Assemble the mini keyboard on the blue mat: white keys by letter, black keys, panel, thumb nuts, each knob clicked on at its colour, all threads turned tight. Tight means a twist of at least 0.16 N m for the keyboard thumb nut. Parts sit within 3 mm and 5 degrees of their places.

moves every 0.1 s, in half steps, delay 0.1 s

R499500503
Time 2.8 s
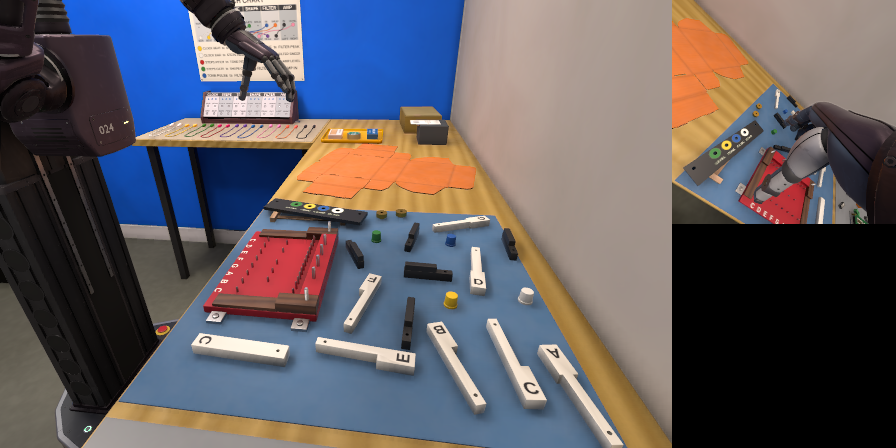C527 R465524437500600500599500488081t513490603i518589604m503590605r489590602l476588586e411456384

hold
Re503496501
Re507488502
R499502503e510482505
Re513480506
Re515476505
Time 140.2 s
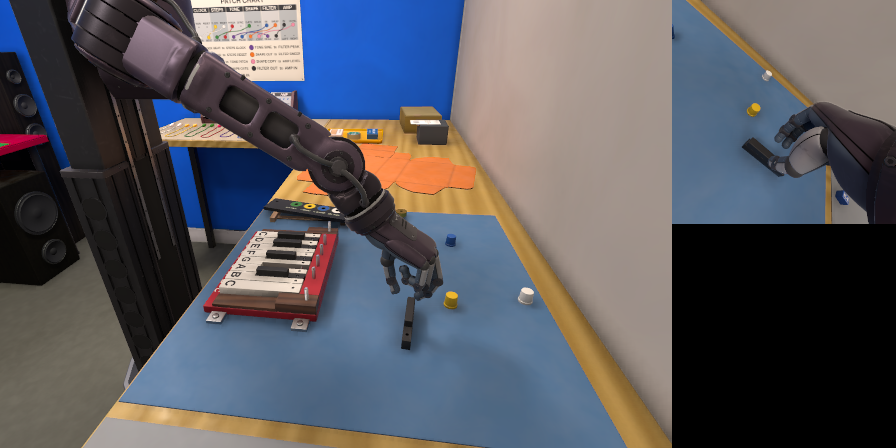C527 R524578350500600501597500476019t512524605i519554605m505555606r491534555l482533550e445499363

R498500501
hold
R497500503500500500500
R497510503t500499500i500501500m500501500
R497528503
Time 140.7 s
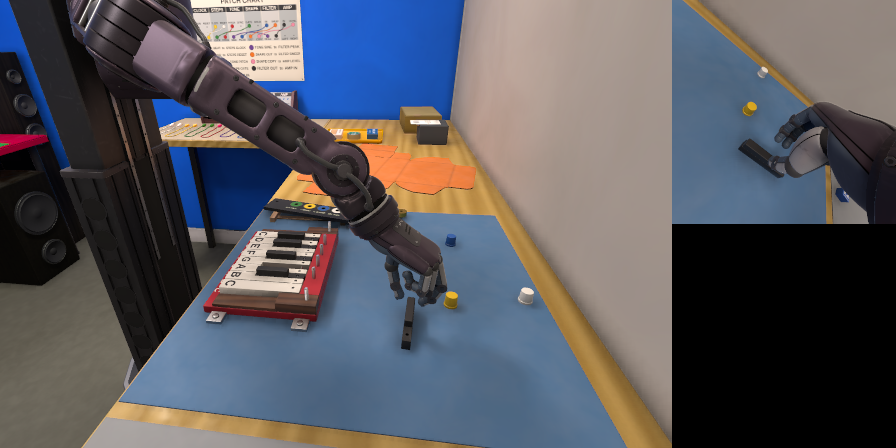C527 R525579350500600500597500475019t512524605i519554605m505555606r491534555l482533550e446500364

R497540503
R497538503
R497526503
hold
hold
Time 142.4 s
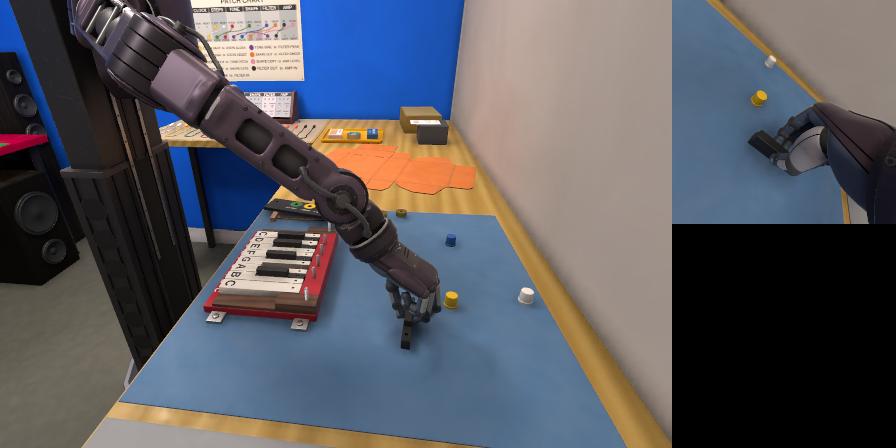C527 R525587350500600500597500475008t513529604i520550605m505549605r491534555l482533549e448506366

R495452504500498500500i499492497m499492496l501500498
R488422509500488500500t501514495r500500498l501500498
R474404516500478500500r500500498
R457410527500460500500r500500498l500500498
R439426536500444500500
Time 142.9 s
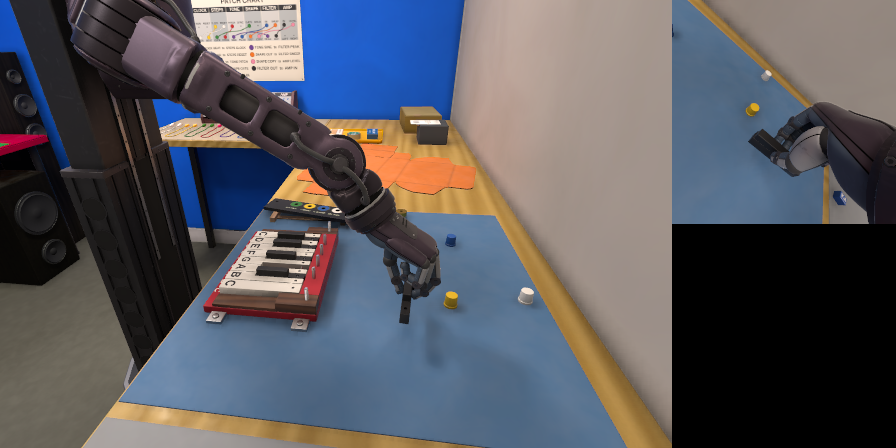C527 R520570353500600499599500489007t513530604i520549605m505549605r492533551l482533546e438495358

R431452544501434502500r500500498l500500498
R429472545503432501500
R430486546503430501500
R431494544503430501500m500493497r500501498l500501499
R431498544500432500500e466502490
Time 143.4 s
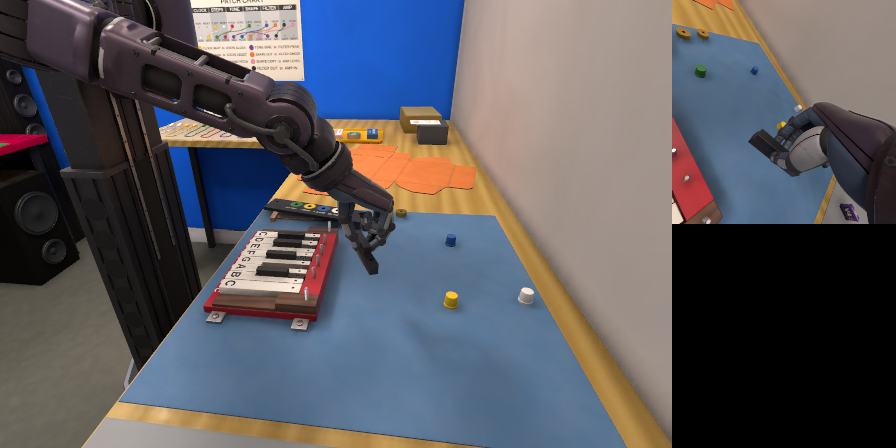C527 R505563362500600499592500539007t512530604i520549605m505549605r492533549l482533544e422494352

R431500544501432502500
R431500544503432501500
R429504545503432501500
R429512543503432501500
R433522543501434502500
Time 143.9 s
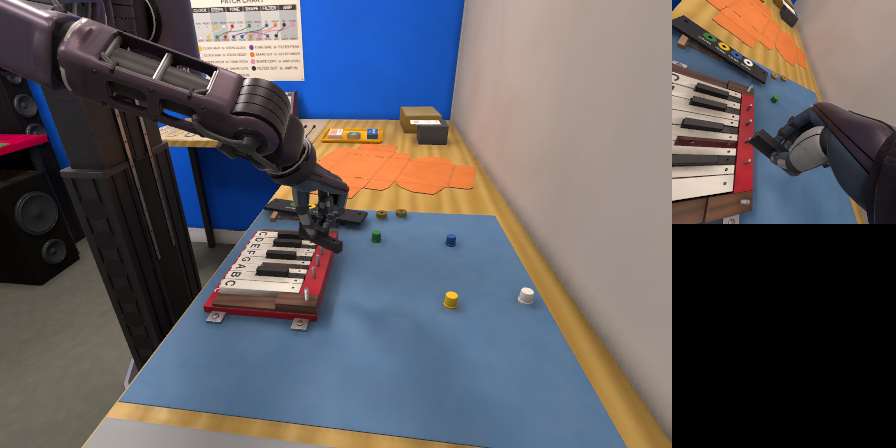C527 R487564373500600499551500586007t512530604i520549605m505549605r492534548l482534544e416495350

R437544542501436502500
R443560537500444500500
R463564525500464500500
R482554514501482502500
R493532505e517506504
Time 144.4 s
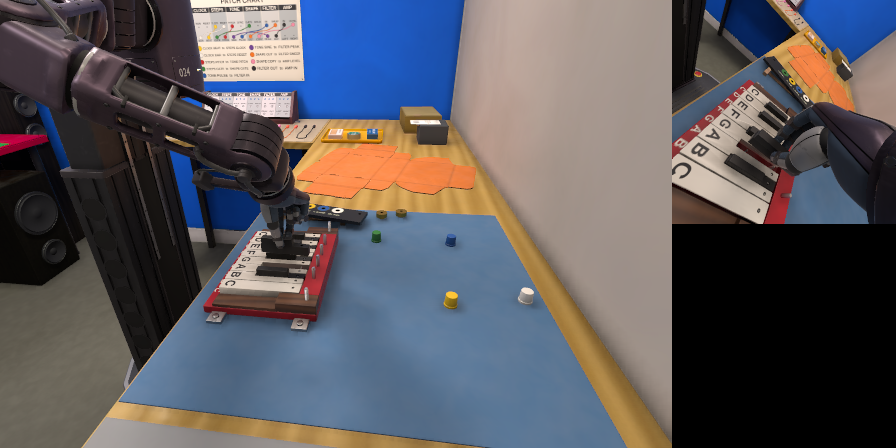C527 R475576380500600499515501599007t512530604i520549605m505549605r492534548l482534544e418500351

R496512501500498500500e507498502
hold
hold
hold
R501502502500498496500
